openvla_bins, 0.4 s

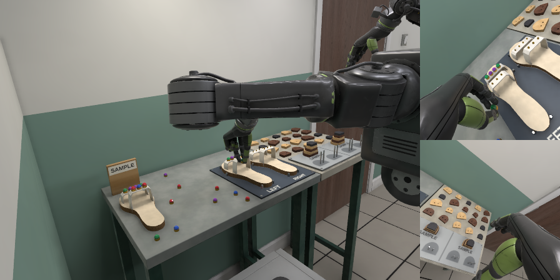R 572 -278 979, 7 95 30, -44 -24 86, 96, tips 15 -12 123, 21 106 124, 4 106 125, -13 107 122, -28 104 102. L 110 61 871, 11 95 30, 37 24 -90, 6, tips 15 -36 125, 24 -56 126, 6 -56 126, -10 -41 60, -22 -40 54. Camera 424, -7 -95 -30

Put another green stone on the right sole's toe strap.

129 128 128 128 128 128 255 128 128 128 128 128 128 128 128 128 128 128 128 128 128 128 151 93 195 126 107 122 0 128 128 128 128 128 128 128 128 128 128 128 128 128 128 128
